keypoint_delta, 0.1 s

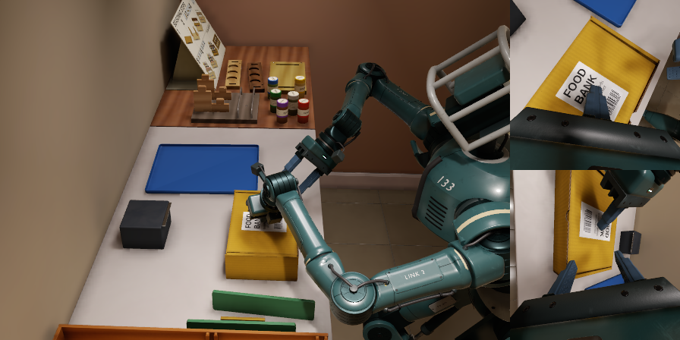R 94 858 1249, -67 69 -29, -64 -73 -26, 70. L 19 910 1167, -16 83 53, 96 0 29, 0. Base. Camera 1005, 0 55 84, 100 1 0

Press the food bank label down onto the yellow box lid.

R500500500500500500500500500 L514489500505500500497500498 B500500500
